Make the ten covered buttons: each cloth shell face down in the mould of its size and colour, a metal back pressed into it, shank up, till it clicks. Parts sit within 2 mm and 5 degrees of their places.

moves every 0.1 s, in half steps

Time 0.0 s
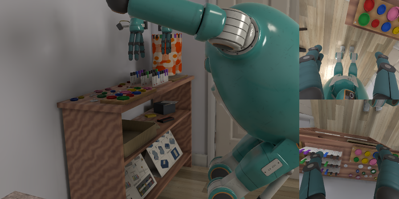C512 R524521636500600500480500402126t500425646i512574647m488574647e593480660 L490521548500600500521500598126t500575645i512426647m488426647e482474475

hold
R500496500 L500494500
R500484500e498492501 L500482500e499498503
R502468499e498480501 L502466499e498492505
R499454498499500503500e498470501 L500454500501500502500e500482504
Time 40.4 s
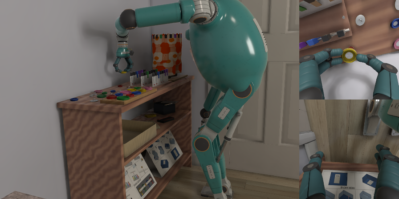C512 R591687722500600500468500405126t500425646i512574647m488574647e613557719 L462551675498600501431499428030t500525629i512478631m488478631e479481603

L525486404499504498500
L526490406
L526494406497504499500
L525500404496504497500e528476414
L525506404498504496500
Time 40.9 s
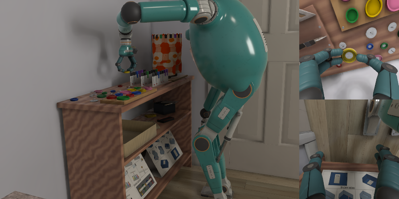C512 R591687722500600500468500405126t500425646i512574647m488574647e613558719 L469549649498600500428499431030t500525629i512478631m488478631e484476577

L526510406499504498500
L526518406
L525528408499504498500
L521540424
L516546444
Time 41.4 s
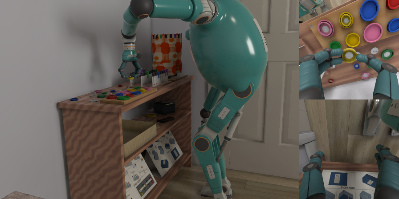C512 R591687722500600500468500405126t500425646i512574647m488574647e613558719 L476555624500600500426499433030t500525629i512478631m488478631e495472556

L509542469
L503532487
L501516497
L500506500
hold
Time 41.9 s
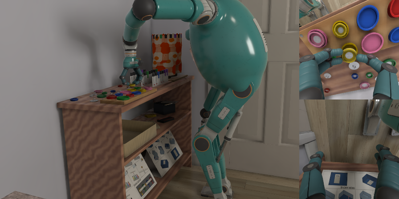C512 R591687722500600500468500405126t500425646i512574647m488574647e613558719 L477562620500600499426499433030t500525629i512478631m488478631e497475554

hold
L499514498500502500500
L497528499
L500528500
L500518500e495504507
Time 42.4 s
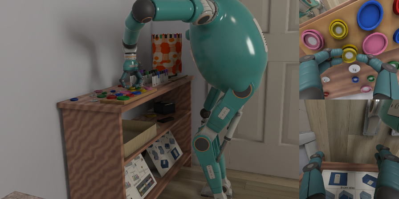C512 R591687722500600500468500405126t500425646i512574647m488574647e613558719 L477567620500600499425500434030t500525629i512478631m488478631e496477555

L500508500
hold
hold
hold
Lt500497499i500502499m500503499
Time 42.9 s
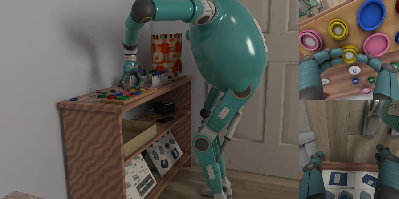C512 R591687722500600500468500405126t500425646i512574647m488574647e613558719 L477568620500600499425499434030t500525629i512478631m488478631e496477556

L500502500t500500501i500501500m500501500
L500500500t500502500i500498500m500498500
L498498501t500503500i500497500m500497500
L496488502t500505500i500495500m500495500
L492478506i500494500
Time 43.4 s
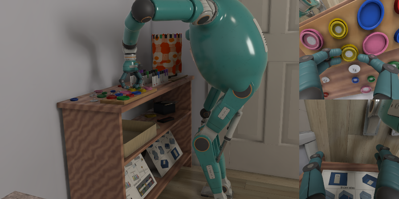C512 R591687722500600500468500405126t500425646i512574647m488574647e613558719 L476566620500600500425499434037t500528630i512475631m488474631e496476556

L479468520t500502500i500496500m500497500
L465462536
L454462555
L449468567
L450474578
